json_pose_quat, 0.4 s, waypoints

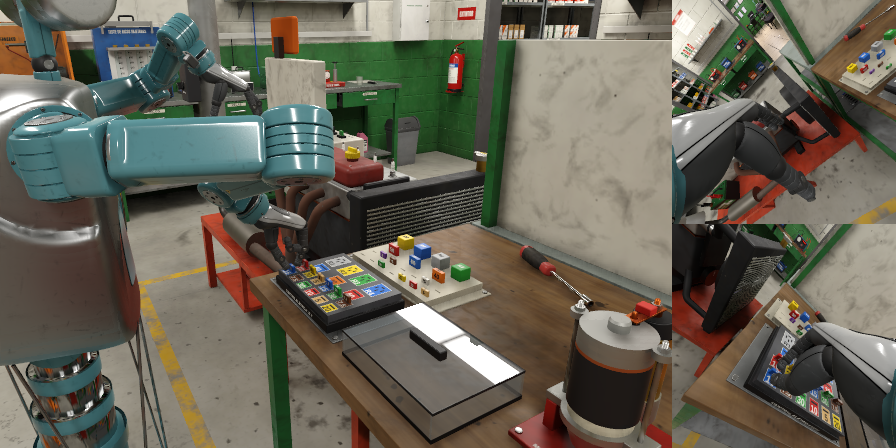R 430 -127 56, 9 -1 -100, 99 -8 9, 2, tips 15 35 124, 16 61 125, 7 44 66. L 443 187 288, 0 0 -100, -100 0 0, 96, tips 15 12 123, 21 -106 124, 4 -106 125. Base. Camera 72 -958 480, 45 82 -36, 87 -49 -2
{"right": {"position": [0.430, -0.127, 0.056], "rotation": [0.033, 0.735, 0.677, 0.029], "gripper": 0.002, "thumb": [0.015, 0.035, 0.124], "index": [0.016, 0.061, 0.125], "middle": [0.007, 0.044, 0.066]}, "left": {"position": [0.443, 0.187, 0.288], "rotation": [0.000, 0.707, -0.707, 0.000], "gripper": 0.096, "thumb": [0.015, 0.012, 0.123], "index": [0.021, -0.106, 0.124], "middle": [0.004, -0.106, 0.125]}, "base": [0.000, 0.000, 0.000]}

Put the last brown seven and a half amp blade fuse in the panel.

{"right": {"position": [0.470, -0.138, 0.106], "gripper": 0.004, "thumb": [0.015, 0.033, 0.124], "index": [0.015, 0.062, 0.125], "middle": [0.007, 0.043, 0.070]}, "left": {"position": [0.443, 0.186, 0.287]}}
